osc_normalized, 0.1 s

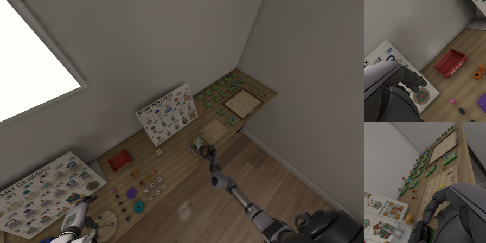R 428 -302 78, 93 30 -22, 26 -95 -18, 14, tips 15 25 109, 22 64 110, 5 45 63, -12 43 56, -28 40 51. L 369 320 220, 0 0 -100, -100 0 0, 96, tips 15 12 123, 26 -105 124, 5 -106 125, -16 -106 122, -40 -102 103. Base. Head -28 58. Camera 221 -32 910, 47 -25 -85, -47 -88 0

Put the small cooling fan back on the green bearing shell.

[0.004, 0.002, -0.005, 0.012, -0.055, 0.000, 1.00, 0.000, 0.000, 0.000, 0.000, 0.000, 0.000, 0.000, 0.000, 0.000, 0.000, 0.000, 0.000, 0.000, 0.000, 0.000, 0.000, 0.000, 0.000, 0.000, 0.000, 0.000, -1.00, 0.000, 0.000, 0.000, 0.000, 0.000, 0.000, 0.000, 0.000, 0.000, 0.000, 0.000, 0.000, 0.000, 0.000, 0.000, 0.000, 0.000, 0.000, 0.000, 0.000]
